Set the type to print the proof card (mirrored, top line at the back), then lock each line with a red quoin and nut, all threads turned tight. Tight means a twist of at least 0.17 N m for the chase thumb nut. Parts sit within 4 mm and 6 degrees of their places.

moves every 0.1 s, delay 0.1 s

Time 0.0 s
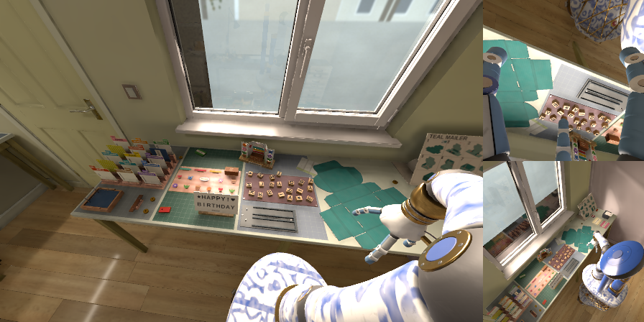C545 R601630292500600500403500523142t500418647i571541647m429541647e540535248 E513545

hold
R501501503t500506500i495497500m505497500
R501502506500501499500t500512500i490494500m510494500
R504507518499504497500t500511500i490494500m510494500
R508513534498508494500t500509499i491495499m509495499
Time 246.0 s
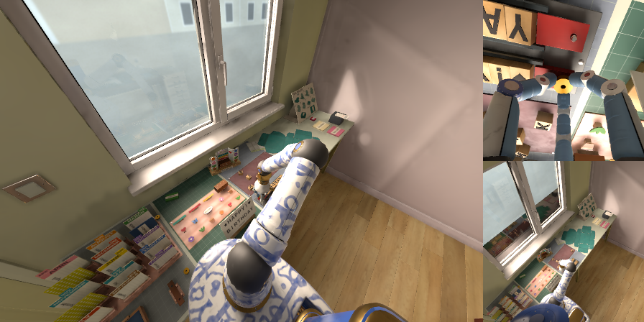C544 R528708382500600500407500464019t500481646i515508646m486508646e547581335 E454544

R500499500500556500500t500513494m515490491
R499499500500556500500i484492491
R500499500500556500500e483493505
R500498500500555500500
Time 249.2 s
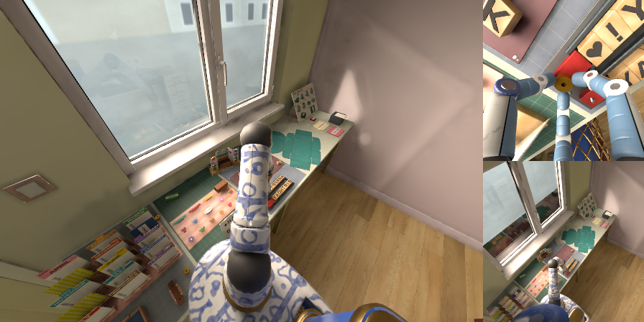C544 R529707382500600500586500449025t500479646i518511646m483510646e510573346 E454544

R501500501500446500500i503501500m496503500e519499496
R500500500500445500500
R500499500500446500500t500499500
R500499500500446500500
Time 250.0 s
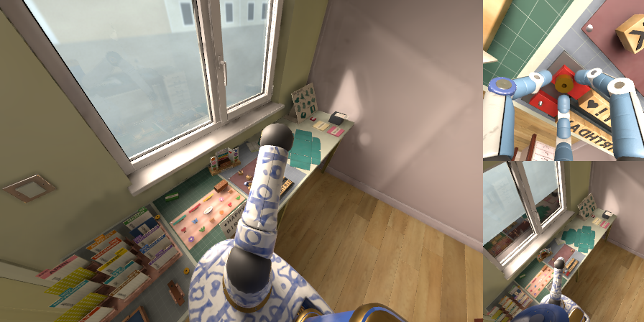C544 R529707382500600500545500589035t500475646i522513646m478513646e525573342 E454544

R500500500500446500500
R500499500500446500500
R500499500500445500500
R499500500500445500500
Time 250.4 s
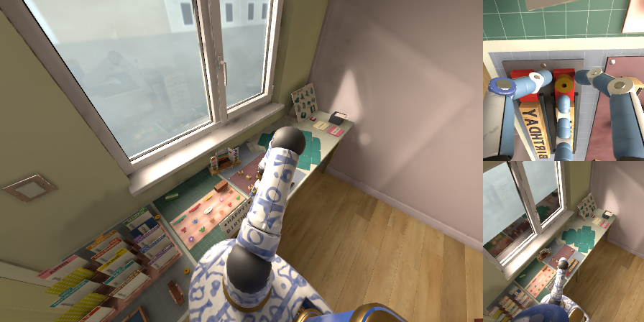C544 R529707382500600500466500594035t500475646i522513646m478513646e532574340 E454544

R499500500500446500500e521508494
R500500500500446500500
R501500499499445500500
R500500499499445500500
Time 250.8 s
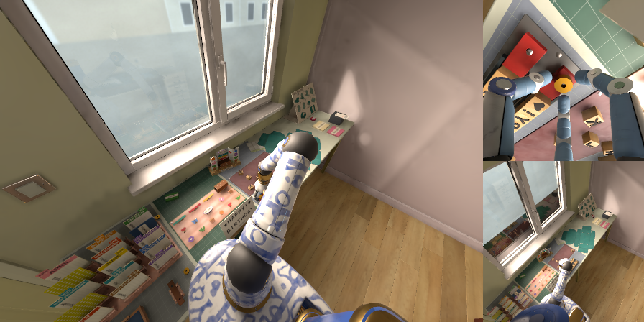C544 R528707382500600500408500539035t500475646i522513646m478513646e541577337 E454544

R499500500500446500500
R500500500500447500500e517510494
R500501500500450500500
R501501500500455500500t500501500i498499500m501499500
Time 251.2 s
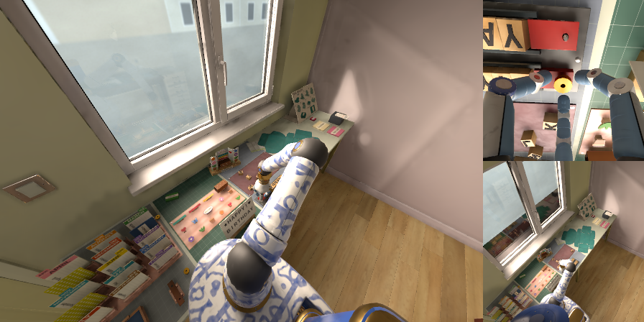C544 R528707382500600500409500459035t500475646i522513646m478513646e548581335 E454544

R500501499500466500500t500507500i493496500m506496500
R500500500500477500500t500504500i498499500m502498500
R500500500500487500500t500504499i495497498m505497498
R500500500500494500500t500500501i499499500m501499500
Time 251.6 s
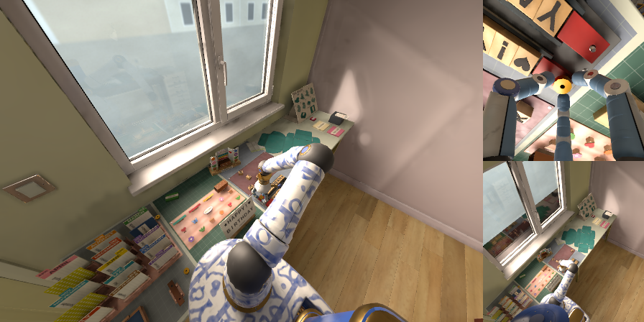C544 R528707382500600500442500419026t500479646i518510646m481511646e552584333 E454544

R500500500500499500500t500503501i497498501m503499501
R500500500500503500500t500503501i498499501m502499501
R500500500500510500500t500505500i497498500m503498500e500500500
R500500500500516500500t500504498i495498498m504497498
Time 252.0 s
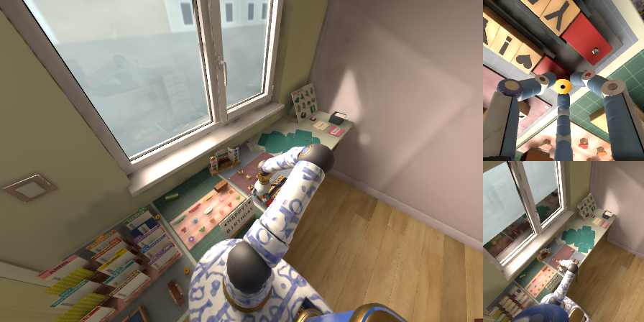C544 R528707382500600500445500416022t500481647i516509647m483510647e552584333 E454544

R500500500501526500500t500508496i489494494m511493494
R500500500501536500500t500513493i483491490m517489490
R500499500500543500500
R500499500500548500500e488493505
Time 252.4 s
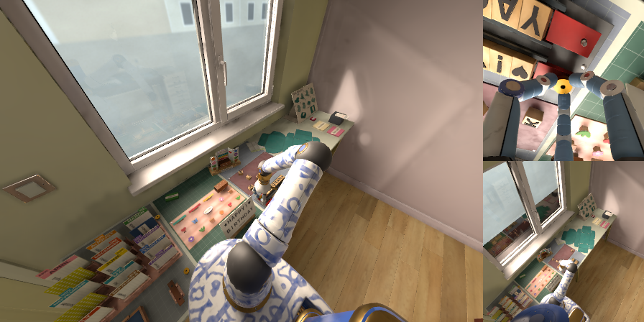C544 R528708382500600500418500443019t500483646i514508646m485510646e550582334 E454544

R500499500500550500500
R500499500500550500500
R500499500500549500500m515488491
R501499500500549500500
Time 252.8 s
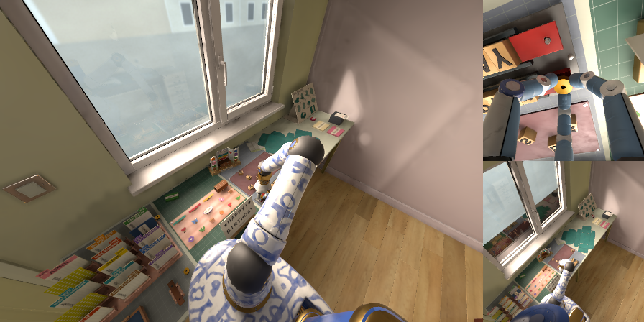C544 R528708382500600500401500512018t500483646i514508646m485510646e544579337 E454544

R501499500500550500500
R501499500500549500500
R501499500500544500500
R501499500500538500500
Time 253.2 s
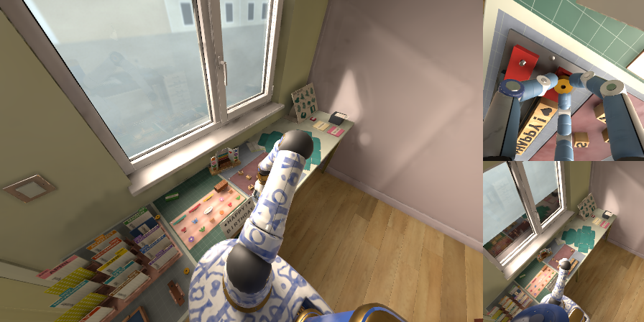C544 R528708382500600500435500576018t500483646i514508646m486510646e536576339 E454544

R501499500500529500500
R501499500500519500500
R501499500500509500500m513488491
hold
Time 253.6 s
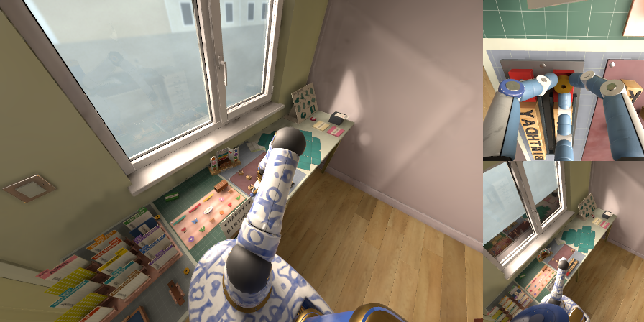C544 R529708383500600500474500597018t500483646i515508646m486510646e532575340 E454544

hold
R501499499500506500500t500515492i480490488m516486489
R501499499500514500500t500518490i477488485m520484486
R501499499500522500500t500519490i476487484m520484485e496498500
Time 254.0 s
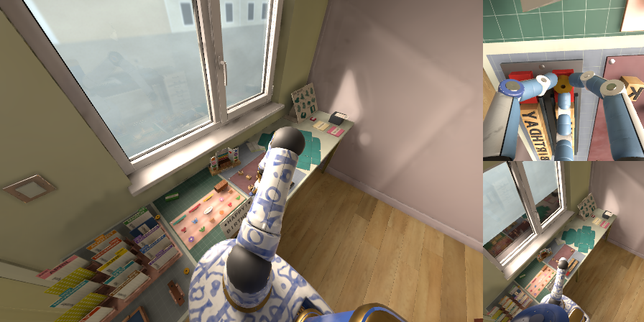C544 R528708383500600500480500598018t500483646i515508646m486509646e531575341 E454544

R501499499500529500500
R501499499500535500500
R501499499500538500500
R500499500500534500500
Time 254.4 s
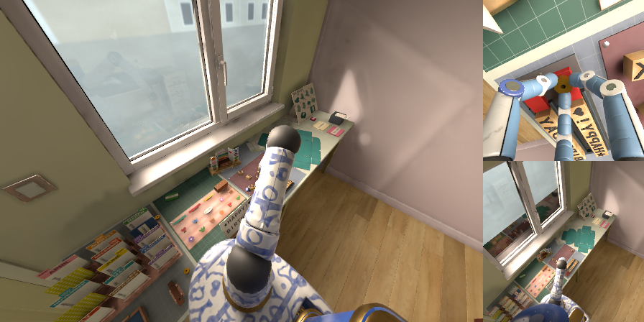C544 R529708383500600500522500598018t500483646i515508646m487510645e528574341 E454544

R500499500500528500500m518482486
R500499499500524500500
R501499499500524500500
R500499499500524500500
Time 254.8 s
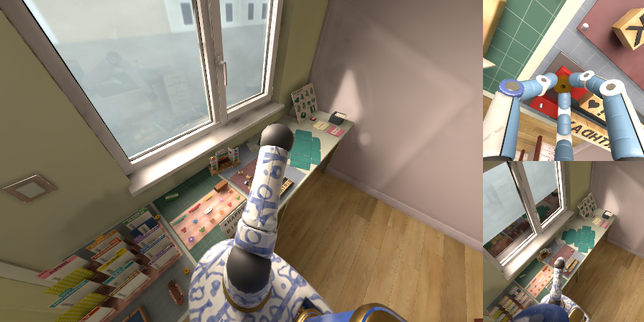C544 R529708383500600500562500578018t500483646i514508646m486509645e523573343 E454544

R500499499500524500500
R500499499500524500500
R500499499500524500500
R500499499500524500500
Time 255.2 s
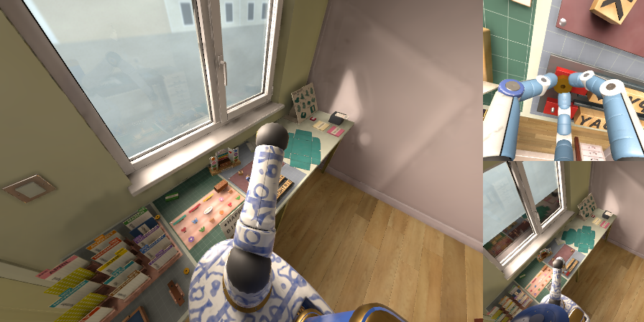C544 R529708383500600500586500551018t500483646i515507646m486510645e520573344 E454544

R500499500500524500500
R500499500500524500500i476489485m517481486
R500499500500525500500e495500501
R500499500500525500500
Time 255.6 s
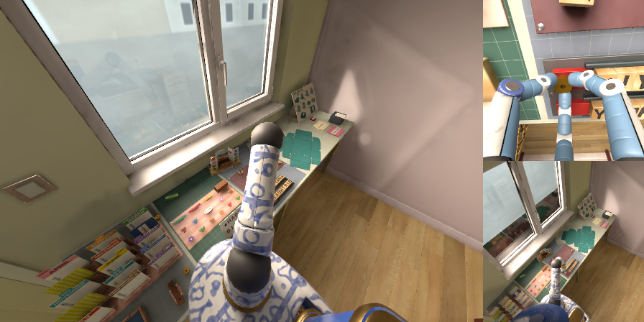C544 R529708383500600500599500517018t500483646i515507646m487510645e516573344 E454544

R500499500500523500500
R500499500500518500500i475491485m516479486
R500499500500512500500
R500499500500509500500t501519490i473493484
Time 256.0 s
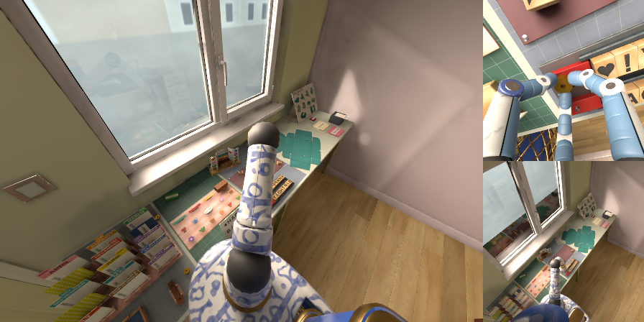C544 R529708382500600500599500484018t500483646i516505646m487510645e514573345 E454544

R500499501500508500500
R501500500500497500500t501519490m517485488
Rt501519490i472493484m518487488
hold
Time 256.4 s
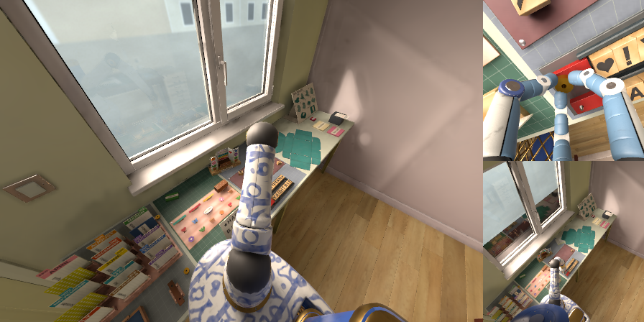C544 R529708382500600500598500478018t500483646i517506646m485504645e514573345 E454544

Rt501519490m519489488
hold
Rt500510495i485495493m510494494
R501499500t500499500i499500500m500499500
Ri500501500m499500500
Rt500499500i501501500m499500500
R500496500t500499500i501502500m498501500
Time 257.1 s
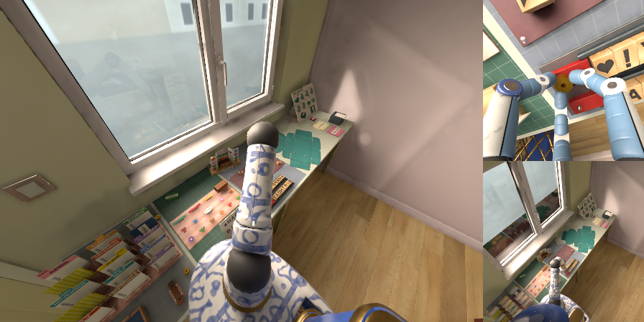C544 R529707382500600500598500480021t500481647i518507647m484505645e514573345 E454544

R500490500t500498500i502502500m498501500
R500483500t500492500i506505500m493506501
R500475500t500491500i507506500m492508501
R497467499500499500500i505505500
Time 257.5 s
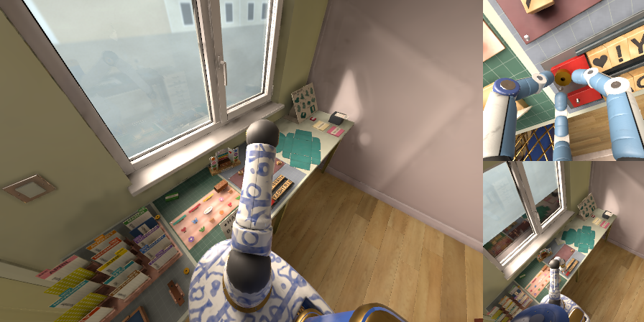C544 R529702382500600501598500480031t500475647i522510647m479508646e513570343 E454544

R494463498500498500500m497504500
R483463496500495502500i501502500m499502500
R466466493499490503500
R451472490499486504500m500501500
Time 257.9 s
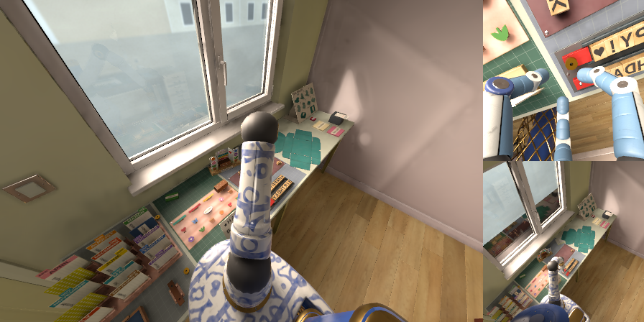C544 R523686381498600501599502486042t500471647i525514647m475514646e509560335 E454544

R441481488499484506500
R436489488499482507500
R434496487499481507500e489495494
R434499487499482507500e489499498
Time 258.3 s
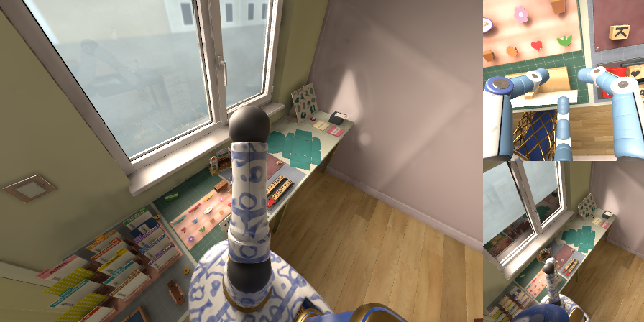C544 R497679377490599499599510511043t500471647i526515647m475514646e502553327 E454544

R435500487498482507500e487502501
R434500487498481506500e485504504
R434500487498481506500
R435500487497482507500
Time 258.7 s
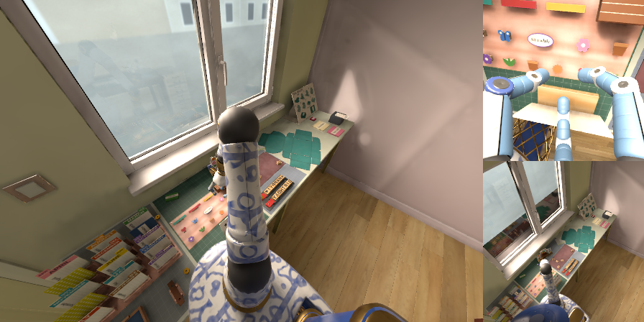C544 R468679371483598493591519537043t500471647i526515647m475514646e496553327 E454544

R435500487496482507500
R435499487496482506500
R434499487496482505500
R435499487496482505500
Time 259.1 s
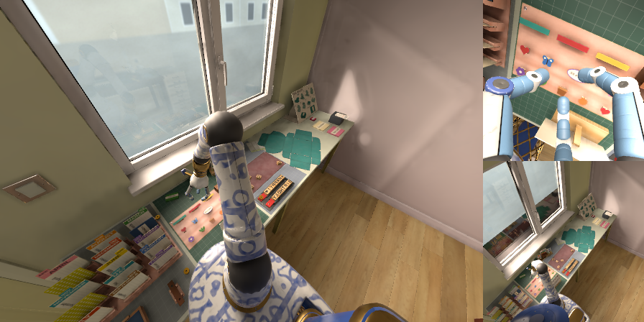C544 R440679366478596482575528559043t500471647i526515647m475514646e487558331 E454544

R435499487496482505500
R435499487495482505500
R435500487495482505500
R442500489495484504500
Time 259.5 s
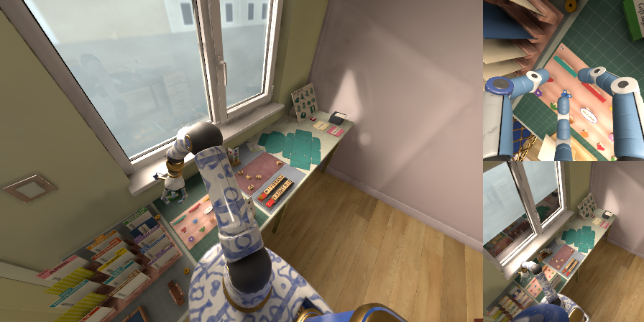C544 R411678360479593469554537575043t500471647i526515647m475514646e473567335 E454544

R452500490496487503500e474531507
R466504493498491503500
R482511496499495502500
R493519499
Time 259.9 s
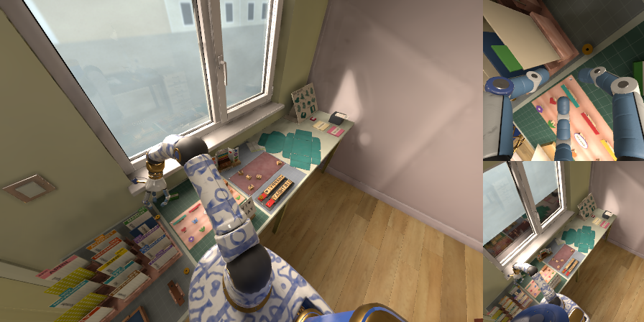C544 R393680356482590461539543581043t500471647i526515647m475514646e461581338 E454544

R498526500
R500530500
R500530501
R500525501
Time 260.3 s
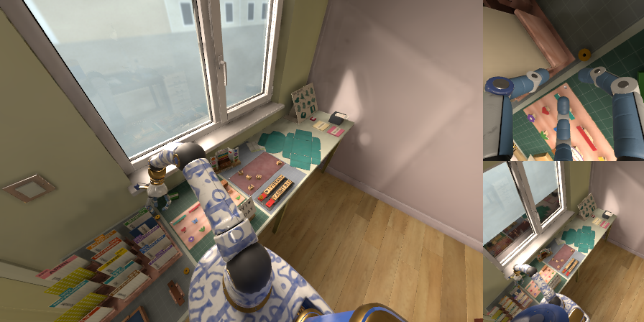C544 R392691356482590460538544582043t500471647i526515647m475514646e458588340 E454544

R500518500
R501510500
R501504500
hold
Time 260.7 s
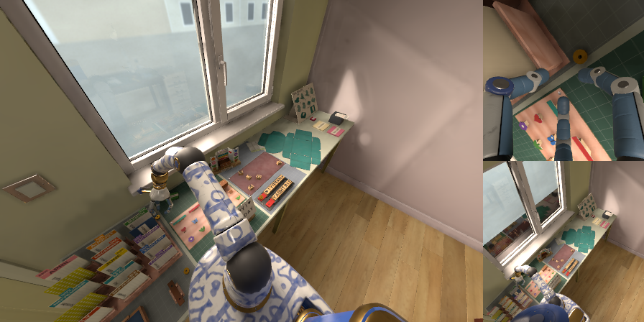C544 R392698356482590461538543582043t500471647i526515647m475514646e457593342 E454544

hold
hold
R498500502
R495501504
R491504505
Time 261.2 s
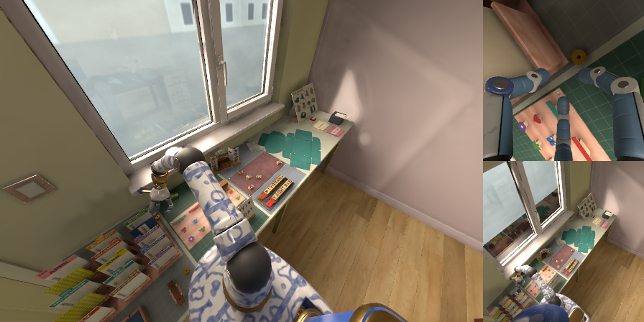C544 R391698357482590461538543582043t500471647i526515647m475514646e456594342 E454544

R489506504
R488509500
R488510497
R489510494
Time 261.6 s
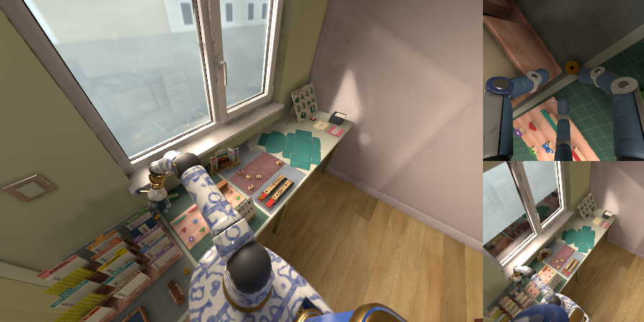C544 R386701358482590461538543582043t500471647i526515647m475514646e453599341 E454544

R491509492
R494507493
R496505495
hold
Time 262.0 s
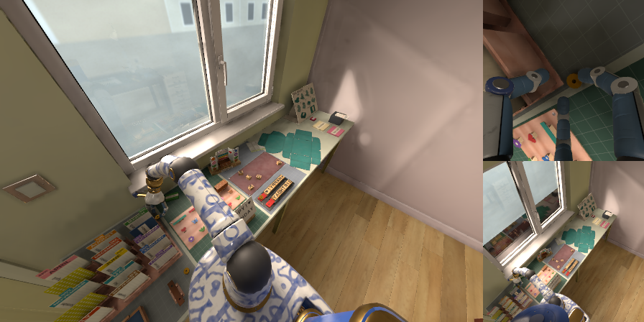C544 R383705355482590461538543582043t500471647i526515647m475514646e450603340 E454544

R499501499
R500500500
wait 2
R500501500
R500504500
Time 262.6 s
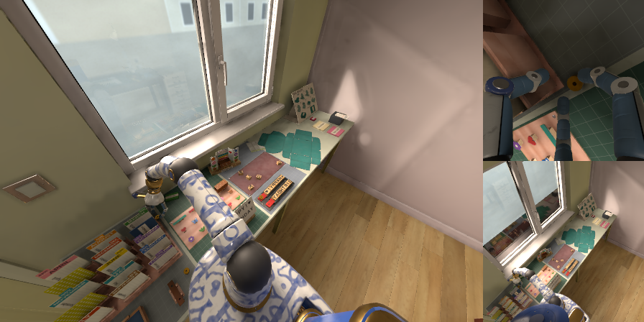C544 R382706355482590461538543582043t500471647i526515647m475514646e450604340 E454544

R501507500
R501508500
R500509500
R500509500t500503500i497499500m502499500
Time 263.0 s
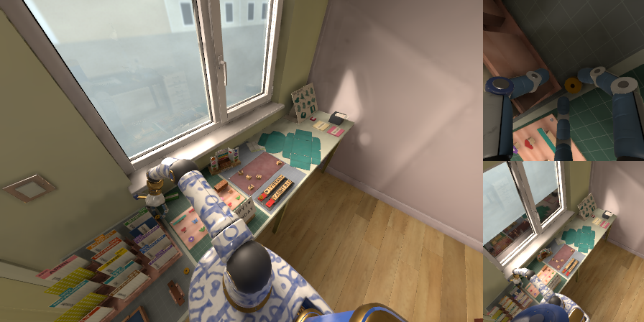C544 R383709354482590461538543582043t500471647i526515647m475514646e449606340 E454544

R500507500t500508500i493496500m507496500
R500504500t500502500i498499500m501499500
R501503499t500504498i494497498m506497498
Rt500504498i494497498m506497498
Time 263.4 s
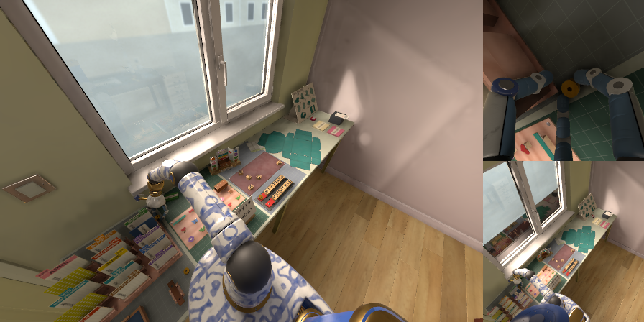C544 R382711355482590461538543582033t500475647i521511646m479512646e449608340 E454544

R500501500499500500500t500505499
Ri496499499
R500500500
hold
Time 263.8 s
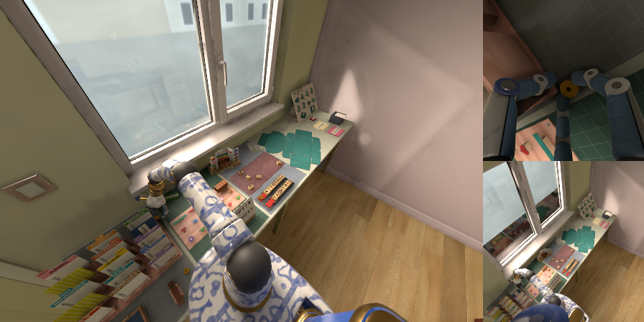C544 R383711354482590460538544581025t500480645i519509645m481510645e449609340 E454544

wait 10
R500499500
R500496500
R500487500
R501477499
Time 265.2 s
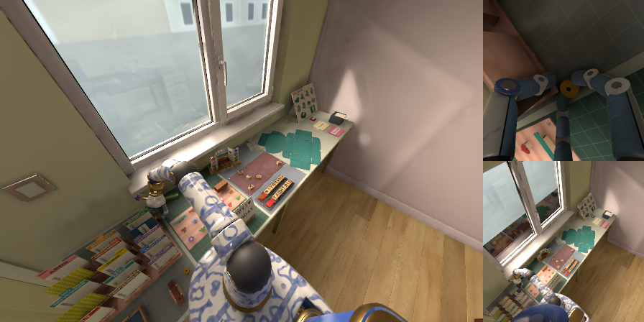C544 R383710354482590460538544581025t500481645i519509645m481510645e449608340 E454544

R501468499
R500463500
R500459500
R501457500
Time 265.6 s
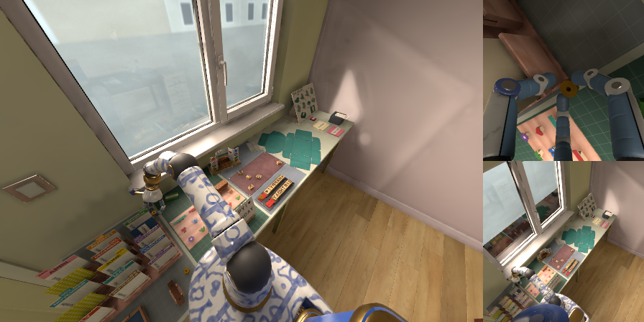C544 R383696354481590460538544581025t500481645i519509645m481510645e451598339 E454544

R503458501500498500500e509476497
R507462503500496500500e510480499
R521469510500490499500e513486502
R535477517499483499500e515492506
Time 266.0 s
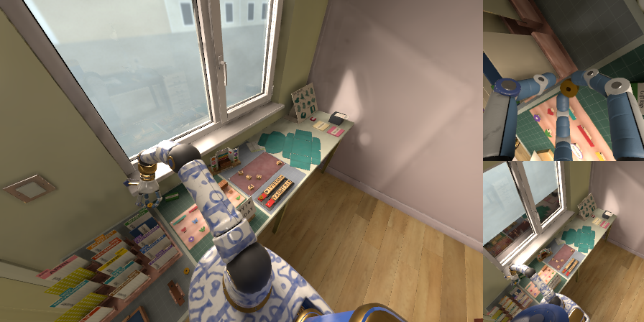C544 R385679356483590460534543583025t500481645i519509645m481510645e455587338 E454544

R548487524499476500500e517498511
R556495529500471500500e518502513
R560499531500469499500
R561500531500469499500
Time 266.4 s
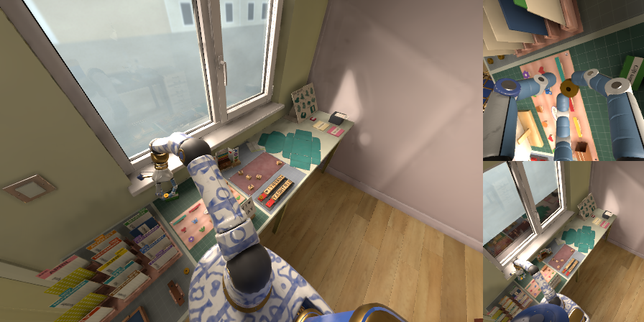C544 R407674366498590457502543590025t500481645i519509645m481510645e463585341 E454544

R561501530500469499500
R561501531500469499500
R561500531500469499500
R561500531500469499500
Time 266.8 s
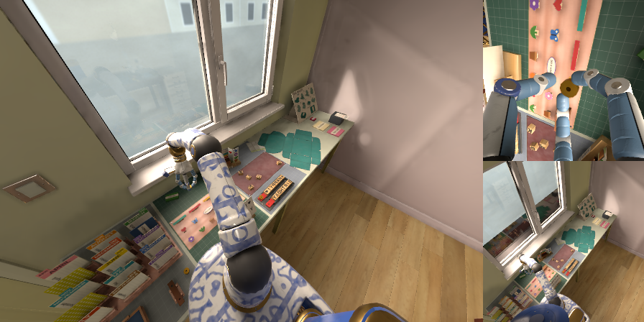C544 R434674379517590461462543582025t500481645i519509645m481510645e470585346 E454544

R561501531500468499500
R561501531500468499500e524494505
R561501531500469499500e526492504
R561500531500469499500e526490502
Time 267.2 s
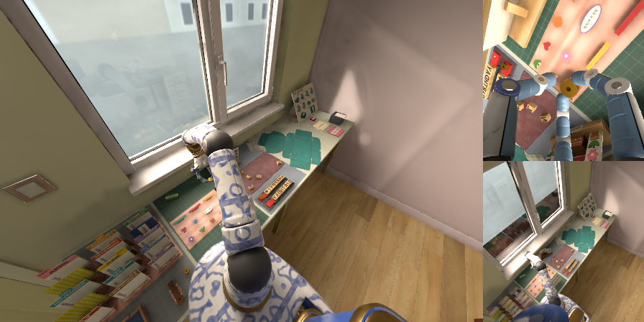C544 R461674392533590472429543556025t500481645i519509645m481510645e480582348 E454544

R561500531501469499500e526488500
R560500531501469499500e528488498
R559500530501469499500
R555501528500471499500
